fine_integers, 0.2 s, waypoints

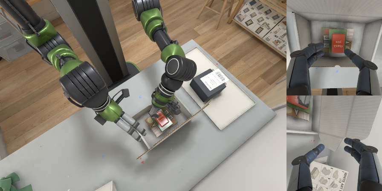R 580 -140 1018, 75 22 -63, 58 25 78, 50, tips 0 -34 145, 12 34 147, -12 33 146. L 556 9 887, 19 -4 -98, -6 -100 3, 51, tips 0 34 145, 12 -34 147, -12 -34 146. Base. Camera 667 -133 1497, -34 17 -92, 58 81 -6
58034,-13991,101782,13783,19964,8994,5043,0,-3421,14539,1152,3351,14693,-1151,3312,14637,55606,906,88674,30882,-877,3000,5140,0,3444,14483,1151,-3400,14668,-1152,-3410,14643,0,0,0

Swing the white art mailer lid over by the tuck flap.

59180,-8331,105078,15194,17573,8965,5056,0,-3423,14490,1152,3252,14634,-1151,3367,14652,56552,6967,90872,29146,-3461,5588,5209,0,3444,14583,1151,-3300,14668,-1152,-3310,14643,-42,-36,-1
